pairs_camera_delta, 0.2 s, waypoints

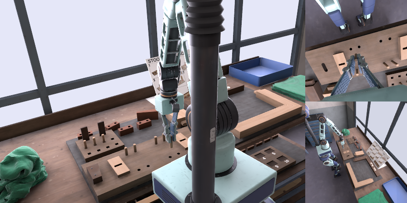R 72 140 1119, 6 90 43, -87 26 -42, 11. Base. Camera 731, -7 -90 -43

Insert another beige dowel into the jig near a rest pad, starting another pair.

position x=+21 y=+9 z=-8 rotation rx=-0.4 ry=+0.3 rz=-0.5 grip=-11 | base forward=+0 left=+0 turn_left=+0.0
